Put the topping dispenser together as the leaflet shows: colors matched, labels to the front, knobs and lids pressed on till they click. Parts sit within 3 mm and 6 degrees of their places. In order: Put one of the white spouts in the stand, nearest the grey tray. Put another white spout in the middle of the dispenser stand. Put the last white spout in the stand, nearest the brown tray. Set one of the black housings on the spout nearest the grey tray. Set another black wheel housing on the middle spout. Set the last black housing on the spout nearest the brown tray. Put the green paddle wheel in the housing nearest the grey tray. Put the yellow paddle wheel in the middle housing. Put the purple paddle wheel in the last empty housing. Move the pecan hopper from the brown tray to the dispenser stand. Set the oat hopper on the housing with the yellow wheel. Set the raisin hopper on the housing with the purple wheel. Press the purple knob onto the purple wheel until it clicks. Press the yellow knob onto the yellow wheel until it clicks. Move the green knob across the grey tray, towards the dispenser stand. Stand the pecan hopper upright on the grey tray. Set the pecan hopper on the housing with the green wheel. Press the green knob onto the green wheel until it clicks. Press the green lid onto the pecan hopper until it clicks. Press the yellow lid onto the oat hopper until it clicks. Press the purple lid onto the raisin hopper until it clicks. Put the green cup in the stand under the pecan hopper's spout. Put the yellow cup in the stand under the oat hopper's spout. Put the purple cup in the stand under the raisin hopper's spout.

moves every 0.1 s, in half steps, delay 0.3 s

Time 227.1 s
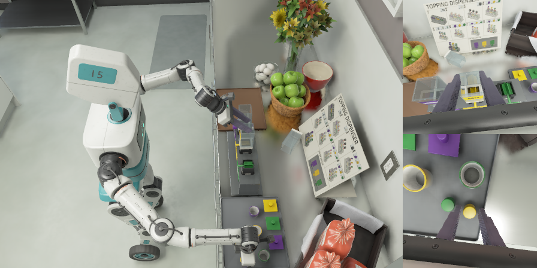C552 R530837347500600500501500400040e455770351 L540769469571571502502500400044e471746536

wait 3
R500484500499500498500
R501466502499500494500
R498456519501500482500
R491454542502500471500
R487456566502498466500e426488444
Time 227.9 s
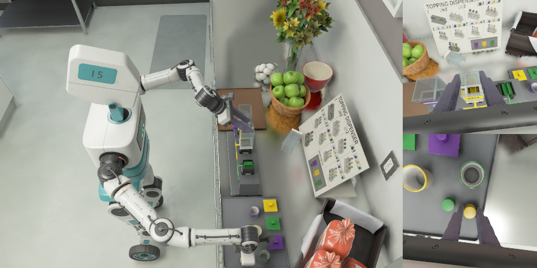C552 R530835347501600499501499400028e453769350 L540769469571571502502500400044e471746536

R484460585502498466500
R482468599502500466500
R481474606504500465500
R482478608504498465500
R483480610502498466500
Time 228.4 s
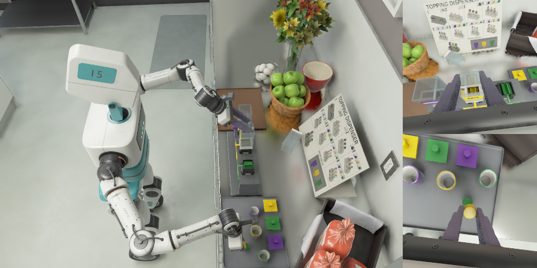C552 R527823363530595499501498400028e436767337 L540769469571571502502500400044e471745536

R483482610502500466500
R485484611502500466500
R486486608502498466500e533514518
R486486608502498466500e550518532
R489486609502500466500
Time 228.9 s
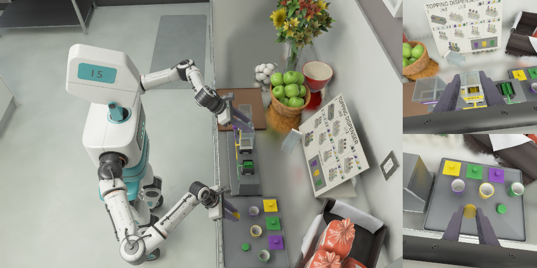C552 R522817393560580500501499400028e434769336 L540769469571571502502500400044e471745536

R492484610501500464500
R496482610501500464500
R499482611501500464500e581548593
R500480610501500464500e575544604
R505480610501498464500e561544613
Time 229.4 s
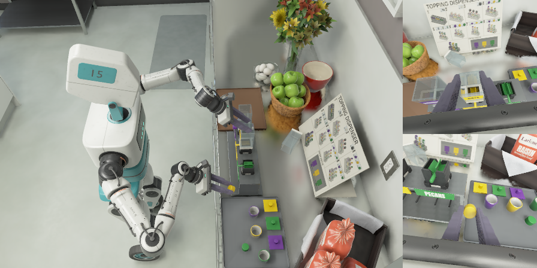C552 R519813423582557501501500400028e452779351 L540769469571571502502500400044e471745536

R507478609501498464500e551536615
R508478607501500464500e542528613
R510478597501500464500e528522604
R509480582501498464500e515516585
R510484555500498471500
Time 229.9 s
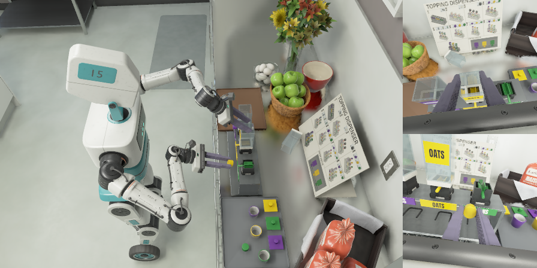C552 R520808453596526501501500400028e469790382 L540769469571571502502500400044e471745536

R511490528500498480500
R507496510500498491500
hold
hold
hold
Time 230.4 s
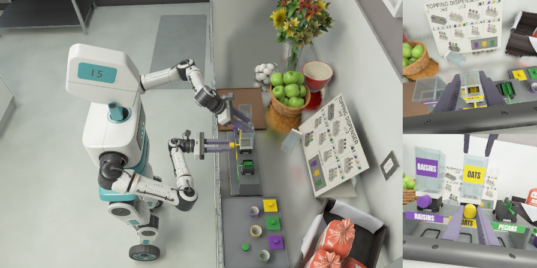C552 R522804469600500501501501400028e471792395 L540769469571571502502500400044e471745536

R504498500
R507498501499502498500
R509500500
R511500499
R513500499
R511500499
